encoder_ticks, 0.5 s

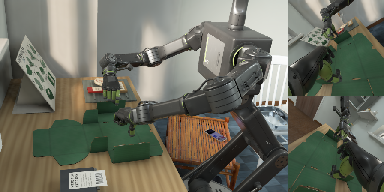R joints 47 34 -47 82 102 -70 -64, 492 -86 91, 0 31 -95, 0 95 31, 28, tips 16 18 106, 16 77 107, 6 44 75, -10 40 66, -21 39 60. L joints 90 46 -122 98 -20 15 95, 475 85 76, 10 -31 -95, -29 90 -33, 29, tips 16 -17 107, 16 -77 108, 6 -44 74, -10 -40 66, -22 -39 60. Torso joints 394. Base. Camera 699 1161 739, -24 -87 -42, -97 23 7
2584,2436,1513,2977,3205,1255,1317,28,16,18,106,16,77,107,6,44,75,-10,40,66,-21,39,60,3072,2568,664,3168,1816,2219,3133,29,16,-17,107,16,-77,108,6,-44,74,-10,-40,66,-22,-39,60,394,0,0,2048

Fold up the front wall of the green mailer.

2654,2489,1483,3006,3187,1187,1368,28,16,17,106,16,77,108,6,44,75,-10,40,67,-21,39,60,3098,2543,582,3345,1875,1828,3210,29,16,-16,107,16,-77,108,6,-44,74,-10,-40,65,-21,-39,59,393,0,0,2048
